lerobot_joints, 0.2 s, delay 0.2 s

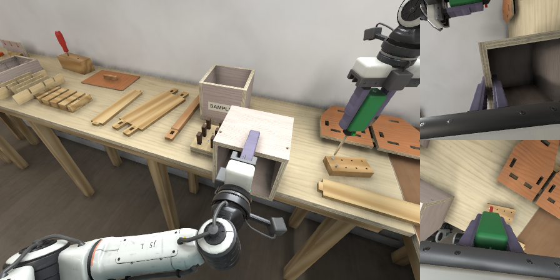R joints 110 44 -112 63 106 -89 16, 570 -380 167, 1 0 -100, 0 -100 0, 42. L joints 39 11 -79 109 -43 -67 -15, 514 -106 163, 94 -35 0, 0 0 -100, 12. Torso joints 372. Base. Head 0 43. Camera 152 0 497, 73 0 -68, 0 -100 0
{"right_j1.pos": 110.3, "right_j2.pos": 44.1, "right_j3.pos": -112.4, "right_j4.pos": 62.8, "right_j5.pos": 106.3, "right_j6.pos": -89.0, "right_j7.pos": 15.8, "right_grip.pos": 33, "left_j1.pos": 38.8, "left_j2.pos": 10.8, "left_j3.pos": -79.0, "left_j4.pos": 109.3, "left_j5.pos": -42.9, "left_j6.pos": -67.3, "left_j7.pos": -14.5, "left_grip.pos": 9, "t1.pos": 372.4, "forward.pos": 0.0, "left.pos": 0.0, "turn_left.pos": 0.0, "pan.pos": 0.0, "tilt.pos": 43.0}

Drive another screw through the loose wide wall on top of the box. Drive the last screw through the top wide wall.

{"right_j1.pos": 108.7, "right_j2.pos": 44.0, "right_j3.pos": -112.2, "right_j4.pos": 62.6, "right_j5.pos": 106.0, "right_j6.pos": -88.2, "right_j7.pos": 15.7, "right_grip.pos": 25, "left_j1.pos": 38.8, "left_j2.pos": 10.8, "left_j3.pos": -79.0, "left_j4.pos": 109.1, "left_j5.pos": -41.8, "left_j6.pos": -67.4, "left_j7.pos": -15.0, "left_grip.pos": 0, "t1.pos": 372.3, "forward.pos": 0.0, "left.pos": 0.0, "turn_left.pos": 0.0, "pan.pos": 0.2, "tilt.pos": 43.0}
